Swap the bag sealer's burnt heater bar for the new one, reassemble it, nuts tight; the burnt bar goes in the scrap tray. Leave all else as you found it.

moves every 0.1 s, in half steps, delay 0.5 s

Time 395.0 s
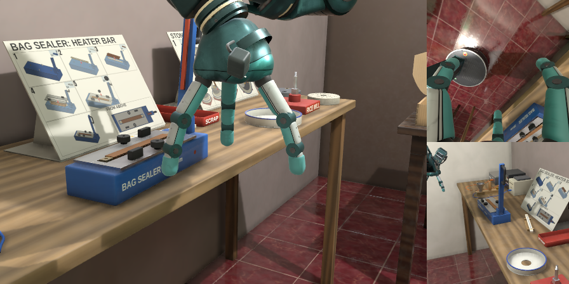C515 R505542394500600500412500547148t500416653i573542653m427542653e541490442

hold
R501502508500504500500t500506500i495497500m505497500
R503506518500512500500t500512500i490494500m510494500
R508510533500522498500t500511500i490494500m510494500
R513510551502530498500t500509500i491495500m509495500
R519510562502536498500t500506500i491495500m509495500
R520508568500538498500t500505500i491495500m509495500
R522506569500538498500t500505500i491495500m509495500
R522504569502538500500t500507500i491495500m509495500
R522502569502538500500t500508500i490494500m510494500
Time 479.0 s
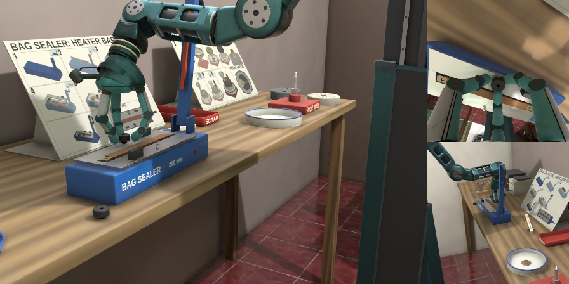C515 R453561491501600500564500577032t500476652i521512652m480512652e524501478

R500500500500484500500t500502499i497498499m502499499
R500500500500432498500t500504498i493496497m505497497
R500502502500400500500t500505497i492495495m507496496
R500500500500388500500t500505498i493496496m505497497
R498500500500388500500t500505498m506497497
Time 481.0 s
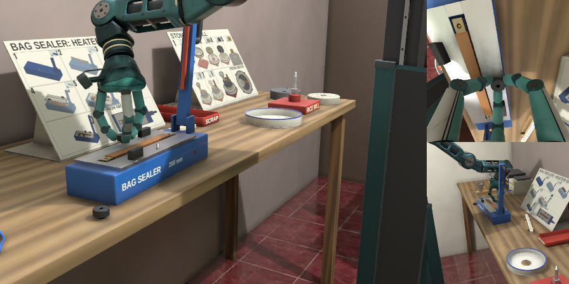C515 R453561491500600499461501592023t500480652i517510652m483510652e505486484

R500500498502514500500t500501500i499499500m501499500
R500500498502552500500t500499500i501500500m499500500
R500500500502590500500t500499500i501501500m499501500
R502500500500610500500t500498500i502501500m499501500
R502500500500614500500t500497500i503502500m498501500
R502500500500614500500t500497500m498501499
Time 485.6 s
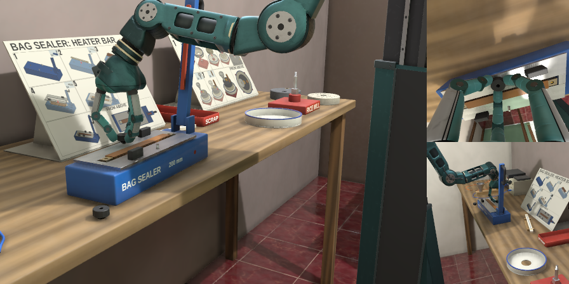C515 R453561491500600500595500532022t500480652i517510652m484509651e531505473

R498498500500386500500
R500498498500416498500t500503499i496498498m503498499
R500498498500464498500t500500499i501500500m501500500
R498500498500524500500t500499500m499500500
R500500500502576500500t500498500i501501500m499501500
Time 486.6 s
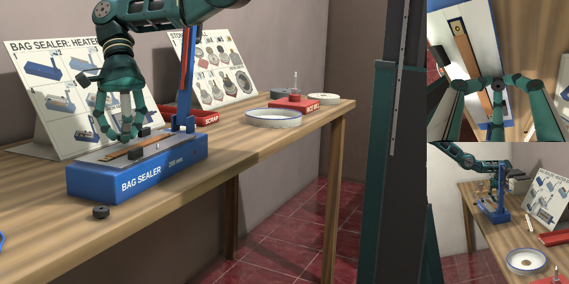C515 R453561491500600499471501596024t500480652i518510652m482510652e507488484

R500500500500614500500t500500501i499500500
R502500500500612500500t500504500i496497500m503498500
R500500498502610502500t500505500m504498500
R498500500502584502500t500506500i496497500m504498500
R498500500i496498500m504498500
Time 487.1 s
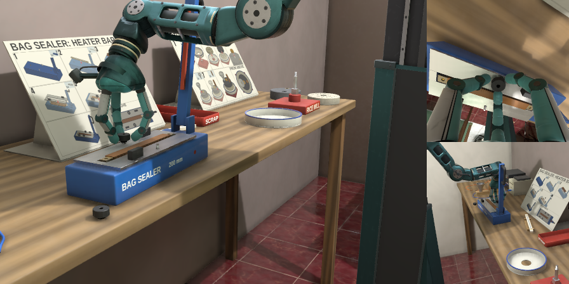C515 R453561491500600500557500582032t500476652i521512652m480512652e524501478

R500500500502484500500t500502499i497498498m502499499
R502502500502432500500t500504497i493496496m506497497
R502502500500400500500t500503498i494497497m504498498
R500500500500388500500t500506498i493496498m505497498
R500498500500386500500i493496497m505497498
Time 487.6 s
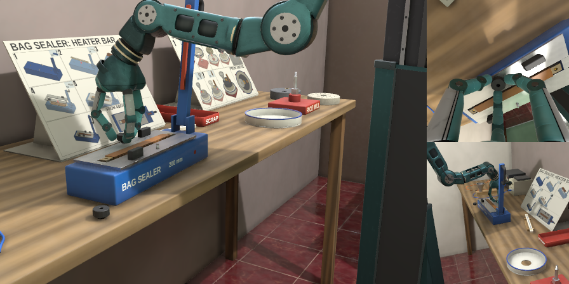C515 R453560491500600499600500491026t500479653i519511653m482511652e533506470

R500500500500386500500t500507498i492495497m506496498
R500500500500386498500m507496497
R500500500500386498500
R498500500498386498500i492495496
R498500500498386498500
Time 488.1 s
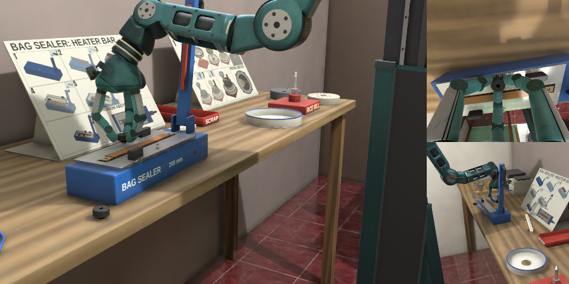C515 R453561491500600501588500547023t500480652i518510652m484509652e530504474

R500498500500408500500
R500498498500452500500
Rt500505498i493495497m506497498
R500500498500498500500t500504498i494496498m505497498
Rt500505498i493495497m506496497
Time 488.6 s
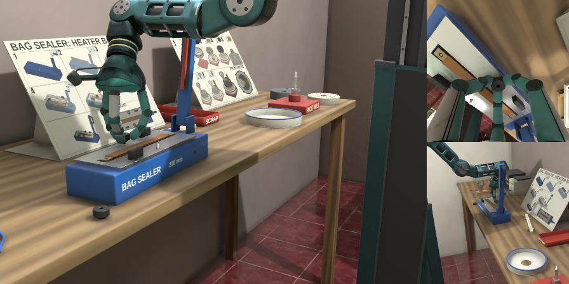C515 R453561491500600500503500600022t500481652i517510652m484509652e513493482

Ri492495496m507496496
Rt500503499i495497498m504498498
R500500500502506500500t500501500i499500500m501500500
R500500500502528500500t500499500i501501500m499500500
R500500500500568500500t500498500i502501500m499501500
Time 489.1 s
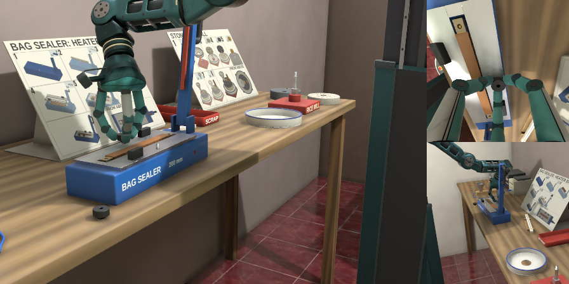C515 R453560491500600499462500592022t500481652i517510652m483510652e505486484

R500502500500600500500t500498500i502501500m498501500
R500500500500612502500t500497500i503502500m498501500
R500500500500614502500t500495500i504502500m496502500
R502500500500614502500
R502500498500614500500
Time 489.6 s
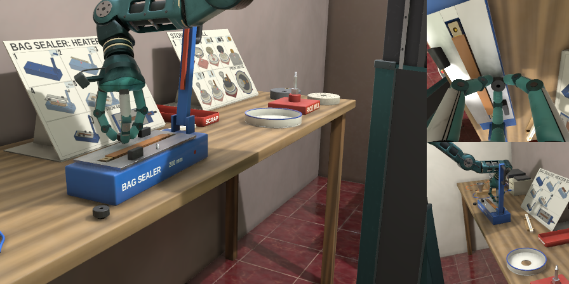C515 R453560491500600500475500597025t500480653i518511653m482510652e507487483

R500500498500614500500
R500500500500614502500t500506500i495497500m504498500
R500500500502612502500t500506500
R500500498502592502500t500506500i495497500
R498500498500548502500t500501500i496498500m504498500
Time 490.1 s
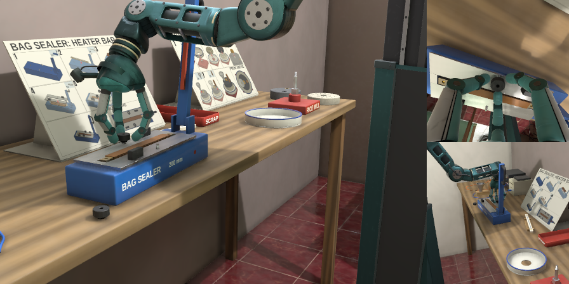C515 R453561491500600500561500579034t500475653i522513653m478512652e524501478

R500500500500494500500t500503499i497498498m502499499
R502500500502442498500t500506497i492496496m506497497
R502502500502406498500t500505498i494497497m504498498
R500500500500390500500t500506497i494496497m504498498
R500500500498386500500i493496497m505497498
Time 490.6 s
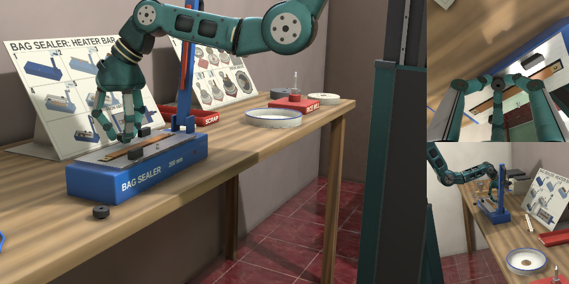C515 R453560491500600500599500489026t500479653i519511653m481511652e533506470

R500500500498386500500t500507497i492495496m506496497
R500500500498386500500i491495496m507496497
R498500500500386500500
R498498500500386500500
R498498500500386498500
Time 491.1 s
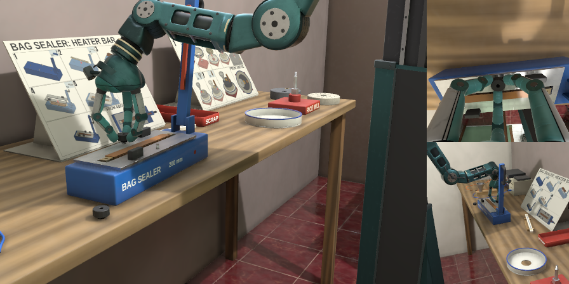C515 R453560491501600501590499544023t500480652i517510652m483510651e530505474

R500498500500400498500
R500498498500442498500
hold
R500500500500498500500
hold
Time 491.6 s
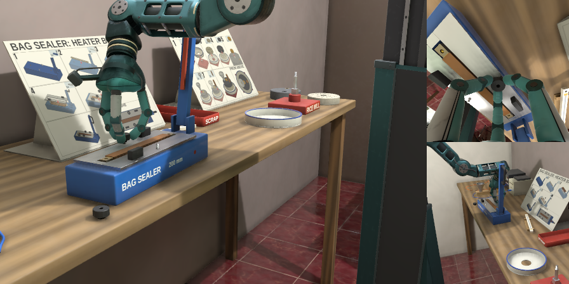C515 R453561491499600500497500600022t500481652i517510652m484510651e514494482

Rt500505498i494496497m505497498
R500498498t500506498i492495497m506496497
Rt500509496i489494495m510494495
R500496500
R500494500t500510495i487493493m511493494
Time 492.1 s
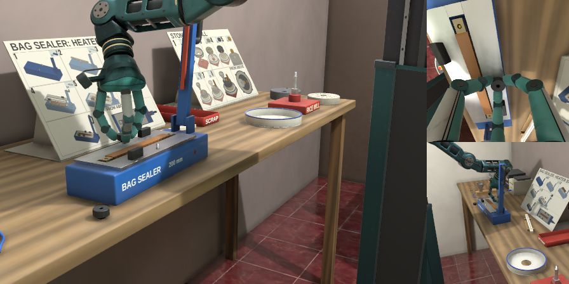C515 R453560491500600500462500592022t500481652i517510652m483510651e505486484

R500492500t500509496i489494494m510494495
hold
hold
hold
R500494500500508500500
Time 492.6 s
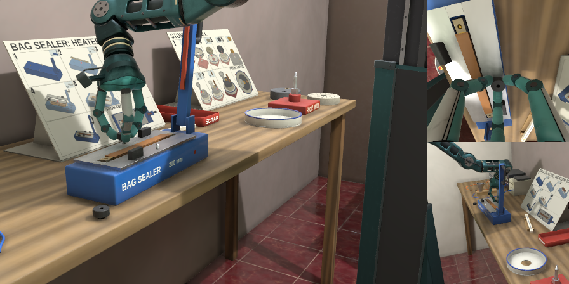C515 R453560491500600500462500592022t500481652i517510652m484510651e505486484

R495488495500516500500
R474484468500522500500
R455484435500528498500
R456482410500530498500
R470482395500532500500i488493494
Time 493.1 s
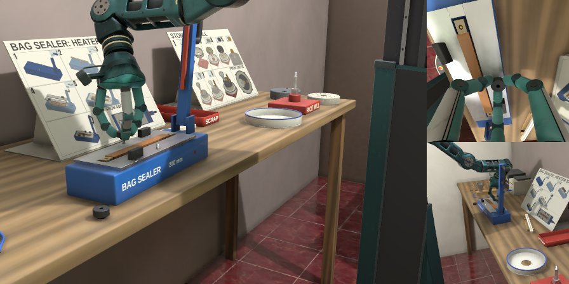C515 R453559491500600500462500593021t500481652i517510652m484509651e506486483

R491484388500530502500t500511495i486492493m512493494
R507488387500528502500t500510496i488493494m510494495
R512504390498528502500t500511495i486492493m512493493
R506522393498528500500t500509496i488493495m510494495
R499540399500528500500t500511495i486493493m512493494
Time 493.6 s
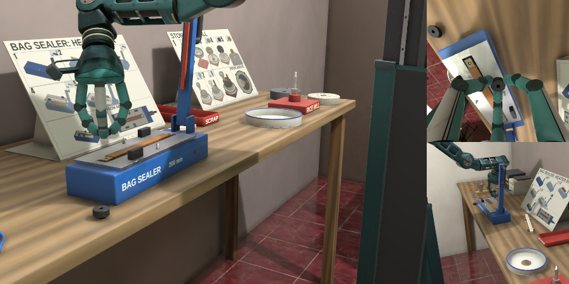C515 R445555477501600500485500599021t500481652i517510652m484509651e504486478

R494554402500528500500t500513494i485491492m513492493
R492560404498528502500i484491491m514492492
R497560407500526502500
R505560422500522502500
R510558438498518502500
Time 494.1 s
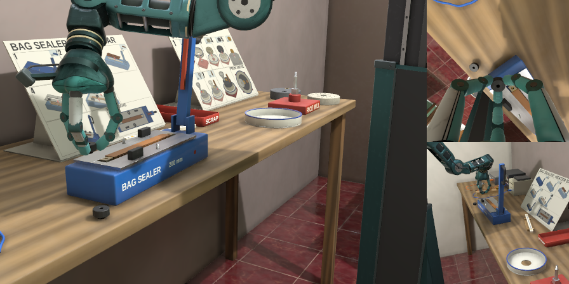C515 R446556448501600500511500599021t500481652i517510652m484509651e512496464

R508548466
R502534489t500510496i488493494m511494495
R500518500500500502500t500503498i496498498m504498498
Rt500499500i501500500m499500500
R500500500t500499500
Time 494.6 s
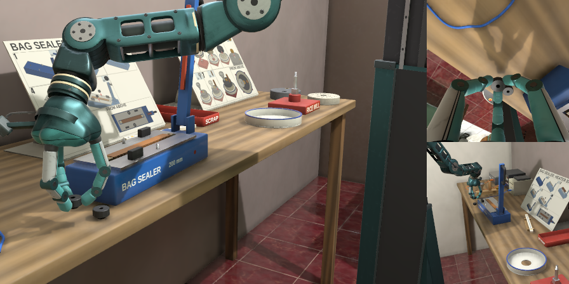C515 R445572424501600500534499594021t500481652i517510652m484509651e513496452

Rt500498500i501501500m499501500
Rt500498500i502501500m498501500
Rt500495500i505503500m495503500
Rt500495500m495503501
hold
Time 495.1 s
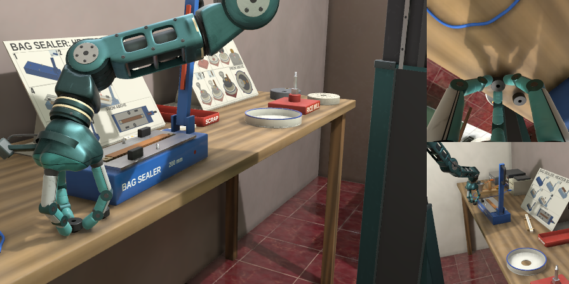C515 R446578422500600500537500593024t500480652i518510652m483510651e512495450

hold
Rt500499500
hold
hold
R500488500
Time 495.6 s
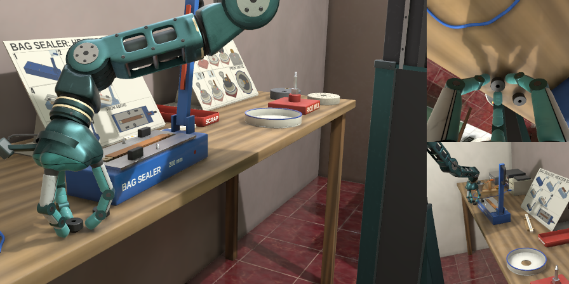C515 R446578422500600500536500593035t500474652i523513652m478513652e512495450

R500474500
R500460500
R502456502
R502470502
R502490502
hold
R498500498
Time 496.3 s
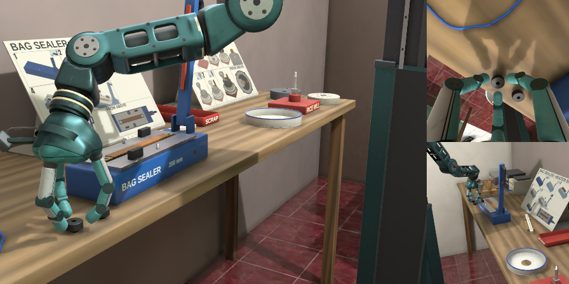C515 R446574422500600500536500593037t500473652i523514652m477513652e514496450

Rm499501500
Rt500492503i507504503m492505503
Rt500473505i523513505m477514505
Rt500459503i539522502m461522502
Rt500455497i541524497m460523497
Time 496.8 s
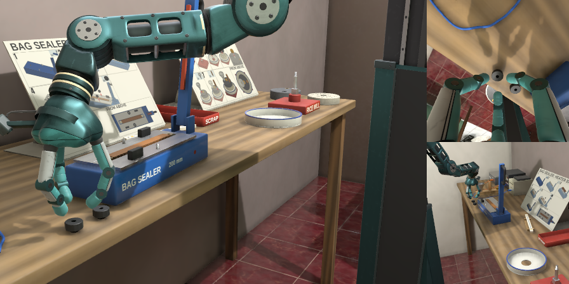C515 R446569422500600500536500593037t500473652i523514652m477513652e516498451

Rt500468495i529517495m471516495
Rt500484496
hold
hold
hold
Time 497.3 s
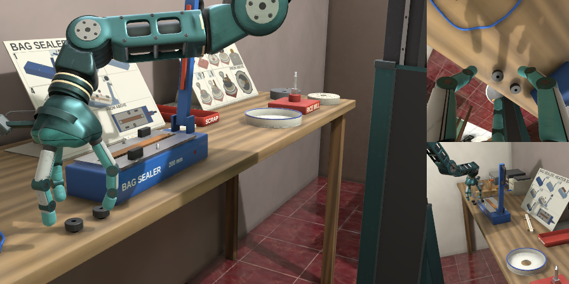C515 R446569422500600500536500593104t500439657i552530657m448530657e516497451

hold
R501482508500504500500t500508500i496498500m504497500
R503464518502510500500t500513500i491495500m509495500
R506452536502520502500t500512500i490494500m510494500
R509450553502530502500t500508500i491495500m510494500
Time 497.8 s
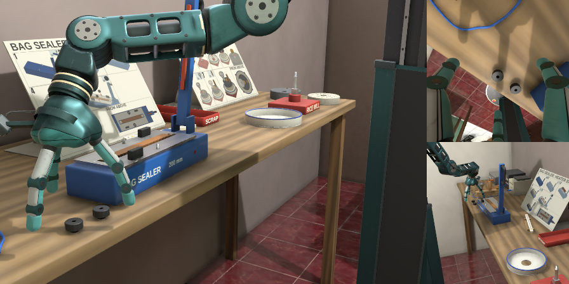C515 R446569422500600500536500593148t500416652i573542653m427542652e516497451

R513454565502534500500t500505500i491495499m510494500
R516462568502536500500t500504500i491495500m510494500
R516474570502536500500t500505500i491495500m510494500
R516482572502536500500t500506500i490494500m510494500
R518488572502536500500t500507500i490494500m510494500
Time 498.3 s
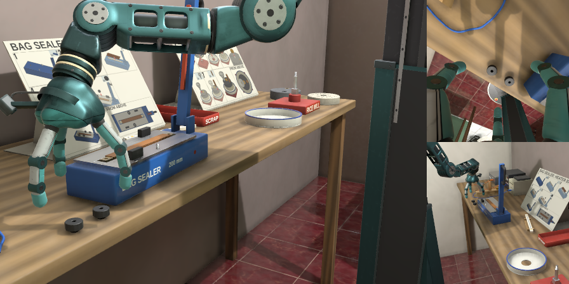C515 R447561427499600501546499589128t500429652i563536653m437536653e519500452

R520494574502536500500t500508500i490494500m510494500
R520498574502534500500t500508500i490494498m510494496
R520502574502534500500t500509500i490494494m510494491
R521506576502536500500t500508500i490494489m510494487
R521508576504536499500t500510499i489494486m510494488
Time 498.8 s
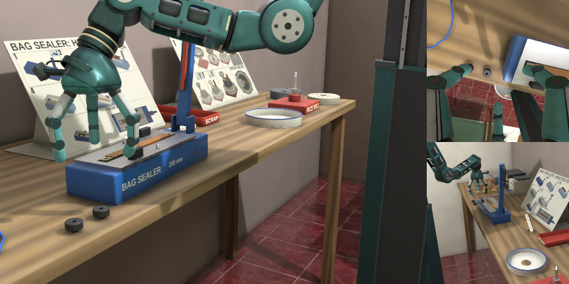C515 R451553446499600502572499569100t500437653i549528653m452528653e528505459

R520510574504536499500t500512493i490494490m510494492
R520510574506536499500t500512489i492495494m503498496
R520512574506534499500t500512486i497498498m502499499
R520512572506534499500t500511491i498499500m502499500
R518514560506530497500t500508495m501500500
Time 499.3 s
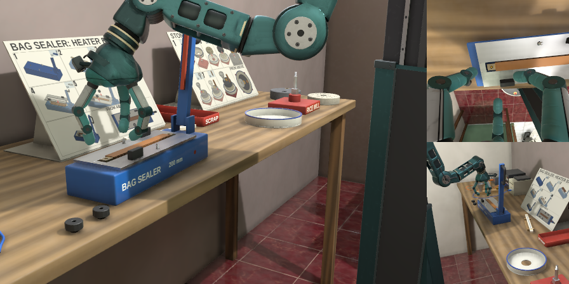C515 R457554465500600503591498542065t500451653i533519644m469518642e536508463

R514512546504522497500t500498504i496498498m504498498
R506508525502512500500t500494503i499499500m501499500
Rt500500498
R500500500502500500500t500504496
R500500498
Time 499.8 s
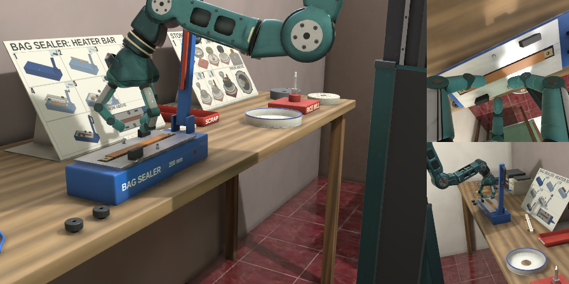C515 R462556485503600506599497511040t500470638i524514637m476514637e541509466

Rt500504499
hold
hold
R502518500
R502536500
